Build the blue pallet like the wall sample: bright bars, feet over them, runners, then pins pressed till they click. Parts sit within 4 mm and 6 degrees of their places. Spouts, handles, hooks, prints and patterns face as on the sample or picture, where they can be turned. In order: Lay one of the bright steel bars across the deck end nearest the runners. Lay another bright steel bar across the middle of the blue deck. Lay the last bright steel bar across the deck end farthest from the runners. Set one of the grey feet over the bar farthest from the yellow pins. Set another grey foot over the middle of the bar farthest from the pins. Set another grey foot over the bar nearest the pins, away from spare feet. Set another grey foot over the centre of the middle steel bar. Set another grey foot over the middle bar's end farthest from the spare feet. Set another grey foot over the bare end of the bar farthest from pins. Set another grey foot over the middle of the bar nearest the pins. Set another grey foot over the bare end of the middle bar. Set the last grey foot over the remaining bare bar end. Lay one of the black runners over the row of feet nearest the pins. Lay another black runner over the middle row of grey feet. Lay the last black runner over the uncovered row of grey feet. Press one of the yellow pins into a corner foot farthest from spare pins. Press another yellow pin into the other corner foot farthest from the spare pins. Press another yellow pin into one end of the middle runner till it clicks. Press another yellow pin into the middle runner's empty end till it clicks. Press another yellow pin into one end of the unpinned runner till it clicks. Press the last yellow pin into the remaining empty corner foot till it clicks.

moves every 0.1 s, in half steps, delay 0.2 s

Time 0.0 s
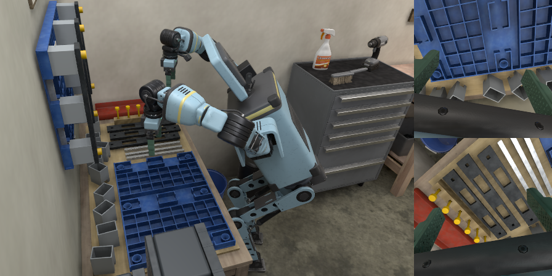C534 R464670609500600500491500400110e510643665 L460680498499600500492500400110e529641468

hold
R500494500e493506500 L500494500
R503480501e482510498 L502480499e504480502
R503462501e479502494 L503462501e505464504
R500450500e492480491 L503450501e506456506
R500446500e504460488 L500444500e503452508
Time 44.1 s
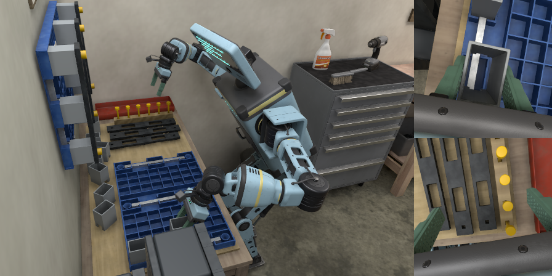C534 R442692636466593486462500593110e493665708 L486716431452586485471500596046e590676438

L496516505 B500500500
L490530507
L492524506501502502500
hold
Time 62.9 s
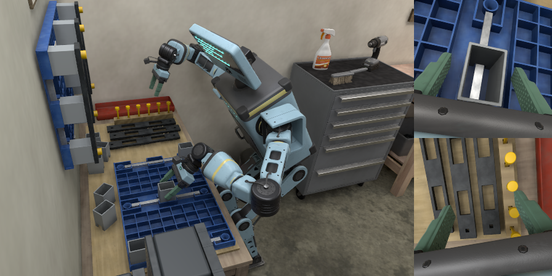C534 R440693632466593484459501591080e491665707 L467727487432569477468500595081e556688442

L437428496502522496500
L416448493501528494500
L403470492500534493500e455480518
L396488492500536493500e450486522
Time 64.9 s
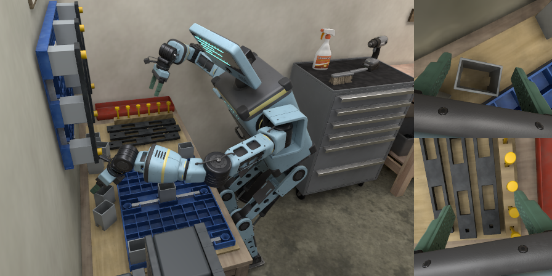C534 R440693632466593484459501591080e491665707 L408718482443579524538500592081e516682468

L500538500
L500528500
L501516502
hold
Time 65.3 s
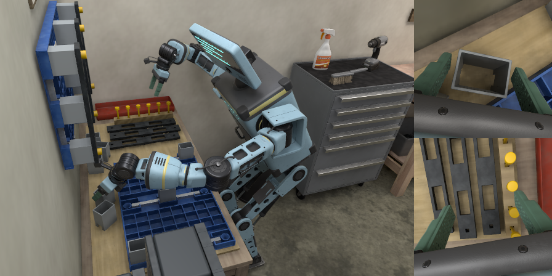C534 R440693632466593484459501591080e491665707 L408726482443579523538500592081e516687468

hold
L500498500500500500492
hold
L500500500500500500492
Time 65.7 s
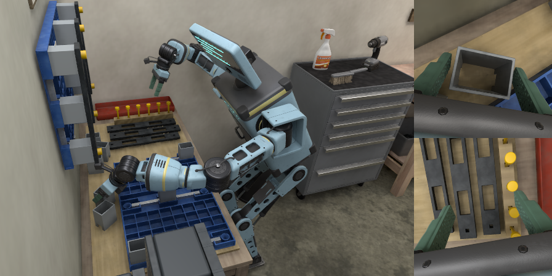C534 R440693632466593484459501591080e491665707 L408729482443579523538500592081e516688468

hold
L500500500500500500492
hold
hold
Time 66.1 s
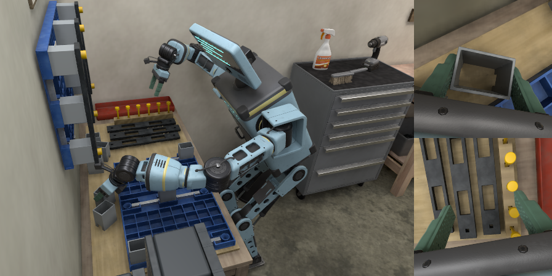C534 R440693632466593484459501591080e491665707 L408729482443579523538500592066e516688468

L502474499
L504438499501502502492
L511410502501506502500
L521402503500508500500
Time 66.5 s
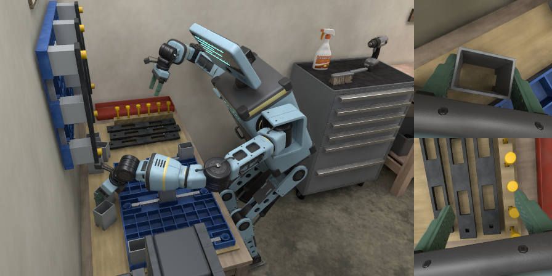C534 R440693632466593484459501591080e491665707 L408727482443579523538500592065e517687468

L535402505499514498500
L547408509500520500500
L563416511500526500500
L575430512500530500500
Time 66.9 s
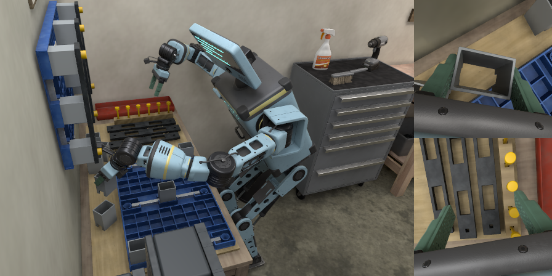C534 R440693632466593484459501591080e491665707 L413706483445579527544500590065e519678464

L588446513500534500500
L598462517502536499500
L604480519502536499500e562502456
L607496520502534499500
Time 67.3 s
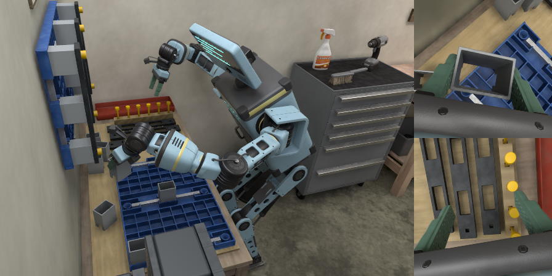C534 R440693632466593484459501591080e491665707 L429691486451579538563501578065e528673456

L607508520501534497500
L604520519499532498500
L603530520500528500500
L601538521502526499500
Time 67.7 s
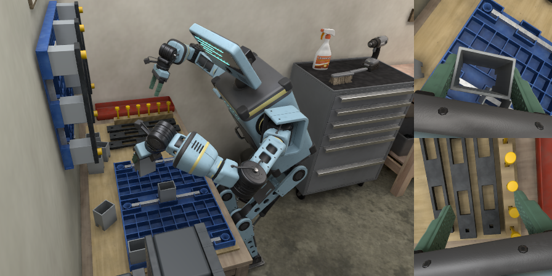C534 R440693632466593484459501591080e491665707 L452689490463579549580500560065e541675447

L598544521502522499500
L595550523501520497500e575512479
L590556524502516499500
L587560522502514499500
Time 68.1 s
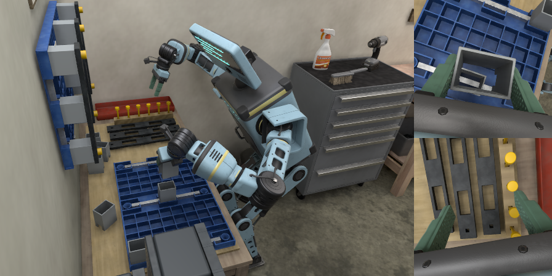C534 R440693632466593484459501591080e491665707 L474696494473579555590501544065e557680441

L584562521500512500500
L577564521499508498500
L564560520
L552550516502502499500
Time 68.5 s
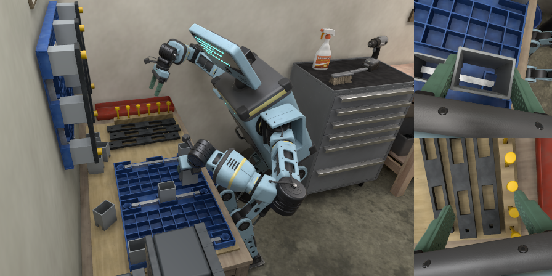C534 R440693632466593484459501591080e491665707 L490707499478579558594500534065e573682438

L533530509
L514512503
hold
hold
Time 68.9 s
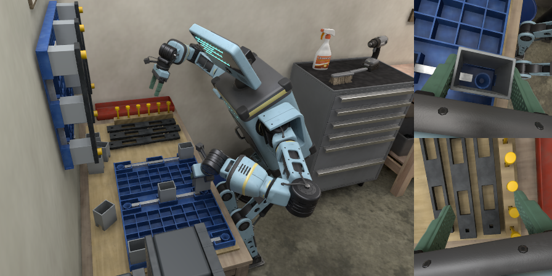C534 R440693632466593484459501591080e491665707 L504719503480579559595500532065e584683438

hold
L501504497
L501508497
L501516497
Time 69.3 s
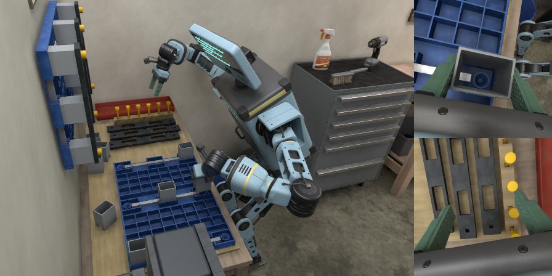C534 R440693632466593484459501591080e491665707 L504720503481579559595500532065e584683438

L500520500
L500524500
L500526500
L501528502
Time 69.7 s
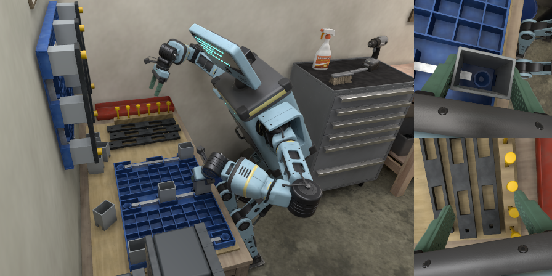C534 R440693632466593484459501591080e491665707 L504722502481579558595500532065e585683438

L500520500
L500512500
hold
hold
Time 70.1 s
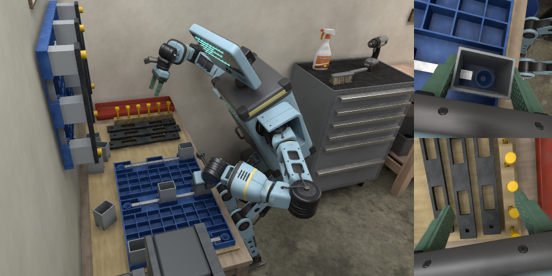C534 R440693632466593484459501591080e491665707 L504728502480579558595500532065e585684438

L500504500500500500500
L500504500500500500516
L501502502
hold
L501498502
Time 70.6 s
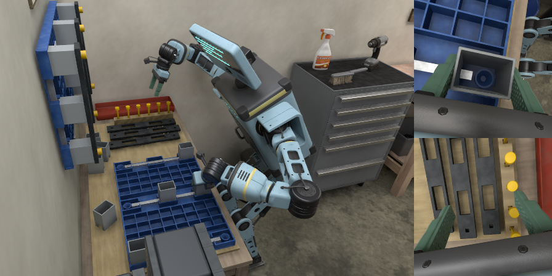C534 R440693632466593484459501591080e491665707 L504728502481579558595500532066e585684438

L500492500
L497460499
L493426497500498500500
L487408494503496501500
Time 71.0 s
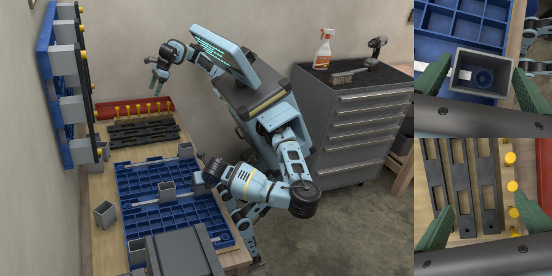C534 R440693632466593484459501591080e491665707 L505728503481579558595500532081e585684438

L475400488503492501500e479478497
L459406479506486501500
L441420470507480503500
L421444461508476504500
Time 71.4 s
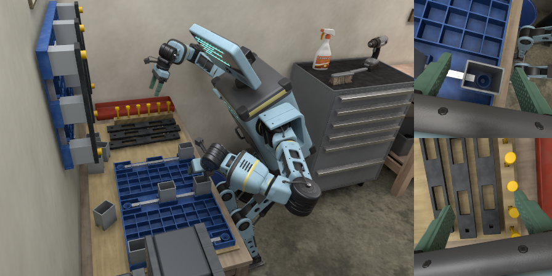C534 R440693632466593484459501591080e491665707 L501709501478578558594500535081e582681438

L407468454511472505500
L402492450512470507500
L402510450510470508500
L403522452507472507500e463508506
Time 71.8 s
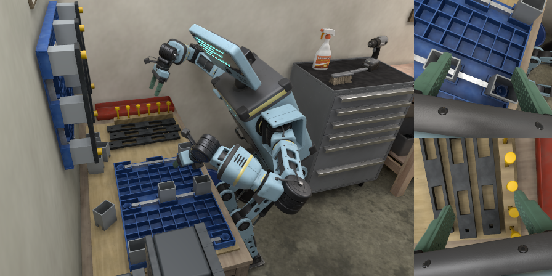C534 R440693632466593484459501591080e491665707 L488696494468575558588500548081e573680438

L403530452507474507500
L403534452506476508500
L403540452506476508500
L405540455506478508500
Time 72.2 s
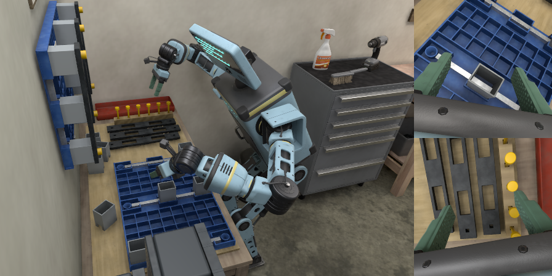C534 R440693632466593484459501591080e491665707 L464699482451568555574499568081e564682439

L405542455504480507500
L405542455503482505500
L403540456502482506500
L406536460502484506500
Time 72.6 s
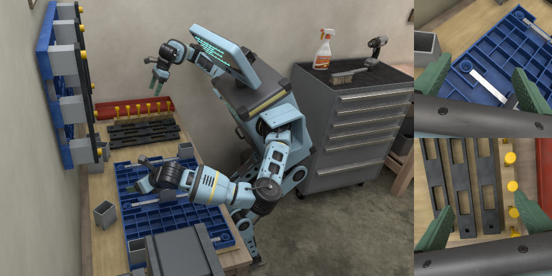C534 R440693632466593484459501591080e491665707 L443707472439563549562499578081e552688443

L408530463501488504500
L418522468499492503500
L436516476
L465510487
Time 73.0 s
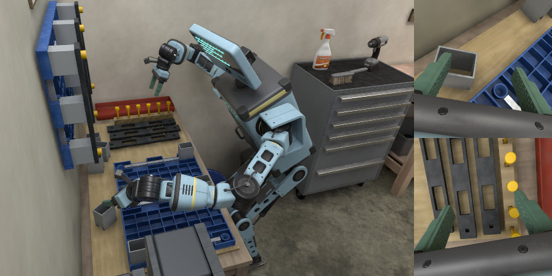C534 R440693632466593484459501591080e491665707 L423714463432559543553499585081e536691452

hold
hold
hold
hold
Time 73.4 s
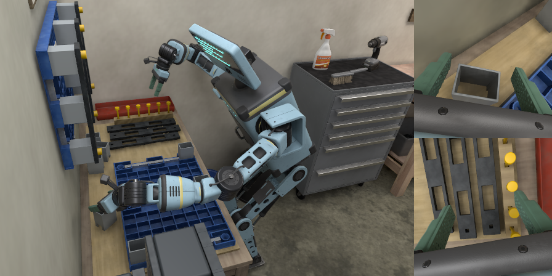C534 R440693632466593484459501591080e491665707 L414716460431559542552500585081e526690459

hold
L497526499501500502500
L497548499
L498552501
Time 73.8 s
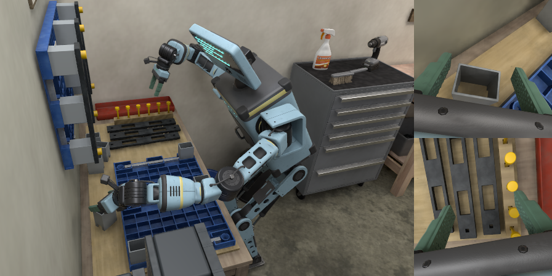C534 R440693632466593484459501591080e491665707 L414717460431559542552500585081e526690459

L500540500
L500520500
L500506500
L500500500
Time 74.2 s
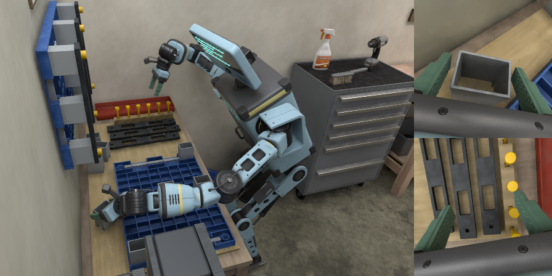C534 R440693632466593484459501591080e491665707 L414727460431559542552500585081e525695460

hold
L500500500500500500492
hold
L500500500
L500500500500500500492
hold
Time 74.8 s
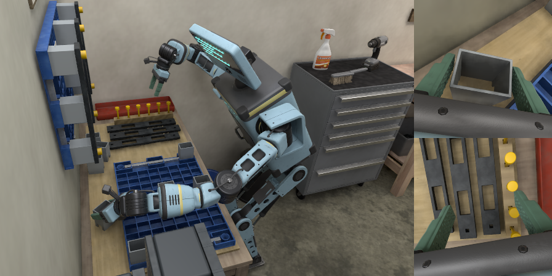C534 R440693632466593484459501591080e491665707 L414727460431558542552500585073e525695461

L500500500500500500492
hold
hold
L500494500
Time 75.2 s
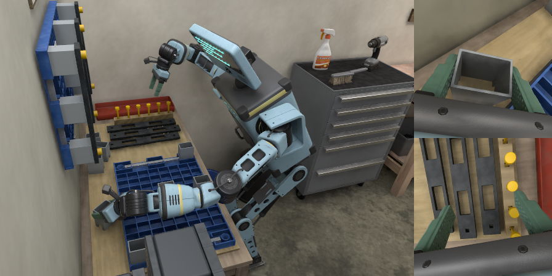C534 R440693632466593484459501591080e491665707 L414727460431558542552500585065e525695461

L504464499
L509428499
L519406497500504500500
L529400497500506500500
L543404496500508500500
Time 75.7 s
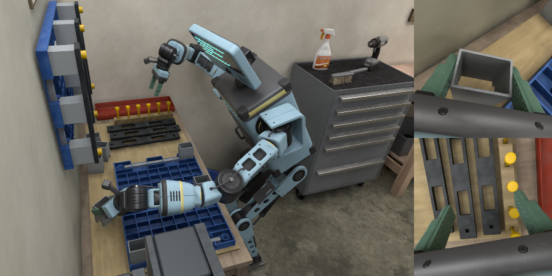C534 R440693632466593484459501591080e491665707 L415719460431559542552500586065e527692458

L556410494500512500500e538460467
L568418490500514500500
L577426489500514500500
L586436488500516500500
